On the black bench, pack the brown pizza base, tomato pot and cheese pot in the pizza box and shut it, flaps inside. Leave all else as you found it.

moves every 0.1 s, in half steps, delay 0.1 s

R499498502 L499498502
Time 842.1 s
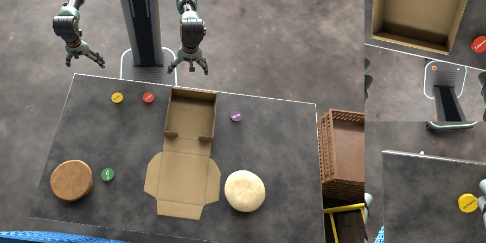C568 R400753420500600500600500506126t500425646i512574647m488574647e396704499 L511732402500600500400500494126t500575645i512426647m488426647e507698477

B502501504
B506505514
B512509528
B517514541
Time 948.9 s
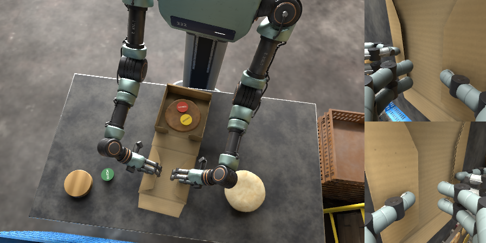C568 R478782308567571477571430490027t500479644i512523647m488523647e458724397 L503780302430571510567570476036t500530647i512477646m488477646e567726370

Rt500479504 L549468493502498501500t500511500
Rt500477504 L560478487t500502499
Rt500476504 L562488492500500500500t500491499
Rt500476504 L555488524502500494500t500482498
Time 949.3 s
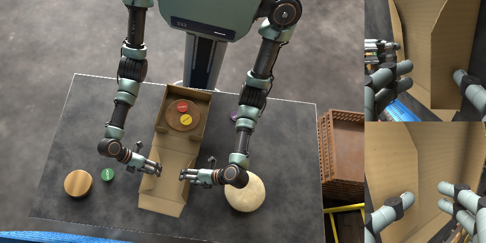C568 R478782308567571477571430490028t500478644i512523647m488523647e458724397 L513774300430571509567570477049t500544648i512477646m488477646e573727371

Rt500475504 L544480560506500487500t500483498
L534474589507500483500t500488498
Rt500474504 L526472601506500481500
L525476609507500483500
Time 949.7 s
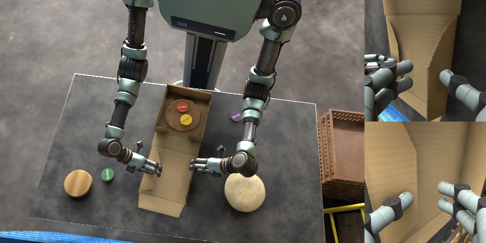C568 R479782308567571477571430490029t500477644i512523647m488523647e458724397 L522770313437576511574564479031t500526646i512477646m488477646e579733381

L526480607506500487500
Rt500474504 L525488609
L526494611503500497500
Rt500473504 L526500611
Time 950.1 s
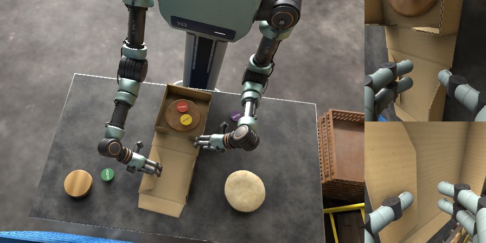C568 R479782308567571477571430490029t500477644i512523647m488523647e458724396 L528766336443581512579559481030t500525645i512477646m488477646e581738400

L522504599
Rt500473504 L514524563
L508544532
L502552505
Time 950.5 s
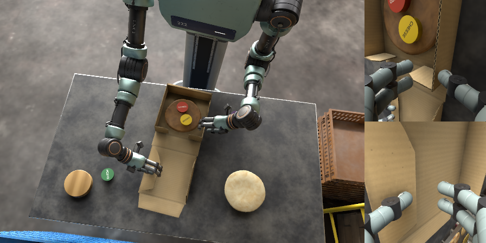C568 R479781308567571477571430490030t500476644i512523647m488523647e458724396 L532769354443581513579559482030t500525645i512477646m488477646e586739419

L501548498
L500532496
hold
hold
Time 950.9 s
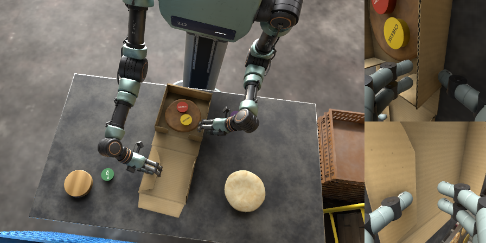C568 R479782308567571477571430490030t500476644i512523647m488523647e458724396 L532777354443581514579559482030t500525645i512477646m488477646e586738422

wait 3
L498502495
Rt500473504 L499504493
L499504493
hold
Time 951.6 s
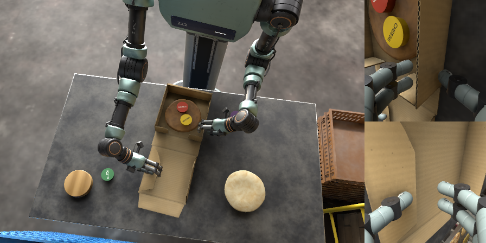C568 R479782308567571477571430490030t500476644i512523647m488523647e458724396 L532777353443581513579559482030t500525645i512477646m488477646e586738421

hold
Rt500485504i500497500m500497500 Lt500498500i500502500m500502500
Rt500499502i500495500m500495500 Lt500495500i500505500m500504500
Rt500502501 Lm500504500
Ri500499500m500499500 Lt500495500i500505500m500504500
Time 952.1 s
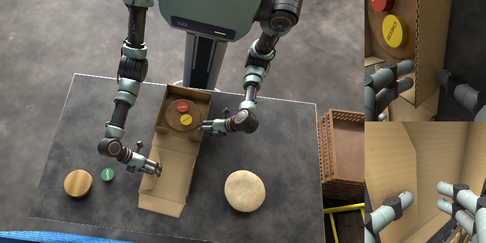C568 R478782308566571477571430490026t500478644i512521647m488521647e458724396 L532778353443581513579559481027t500523645i512479646m488479646e586739421

Rt500500501i500497499m500497499 Lt500495500i500505500m500504500
Rt500502500i500493498m500493498 Lt500495500i500505500m500504500
Rt500504500i500492498m500491498 Lt500495500i500505500m500504500
Rt500494504i500501501m500501501 Lt500495500i500505500m500504500
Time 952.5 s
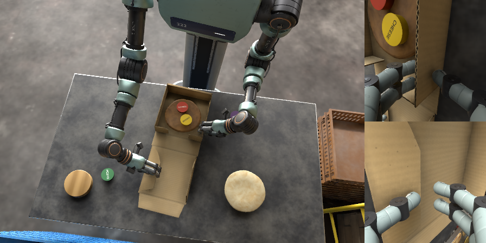C568 R478784307567571477571430490014t500486642i512517646m488517646e458724396 L532778353443581514579559482015t500517645i512485647m488483646e586739421

Rt500491504 Lt500495500i500505500m500504500
Rt500488505 Lt500495500i500505500m500504500
Rt500488504 Lt500498500i500505500m500505500
Rt500487504 Lt500501500i500501500
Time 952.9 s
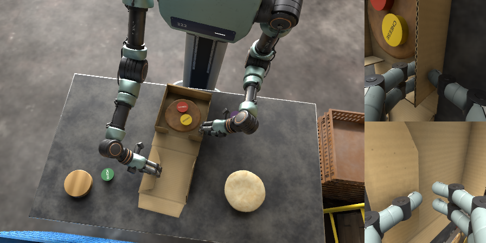C568 R479784308567570477570430490012t500487643i512517647m488517647e458724396 L532778353443581514579559482006t500512646i512490647m488488646e586739421

Rt500486505m500501500 Lm500505500
Rt500485505 Lt500496498i500504498m500502499
Rt500484505 Lt500487495i500510496m500507497
Rt500484505 Lt500480490i500515493m500512494
Rt500483505 Lt500479489i500517492m500515493
R493494506t500482505 Lt500481490i500517492
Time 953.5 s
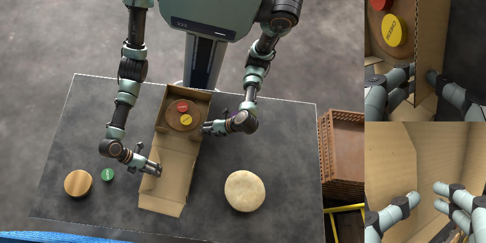C568 R479783308567570477570429490015t500485644i512517647m488518647e458724396 L532778353443581514579559482000t500508644i512492647m488491646e586739421

R482478507t500481504 Lm500515492
R465470511t500483503 Lt500483491i500518491
R450468515
R437476519503504497500t500495501
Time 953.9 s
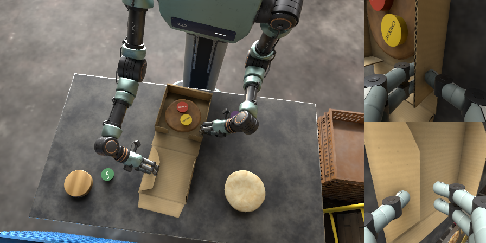C568 R475779309567571477571430490030t500470648i512517647m488518647e457725398 L532778353443581514579559482000t500507644i512492647m488491646e586739421

R435482520510508491500t500502500
R441478520523520482500t500511498
R447468521536532472500t500513497
R461472516546542470500
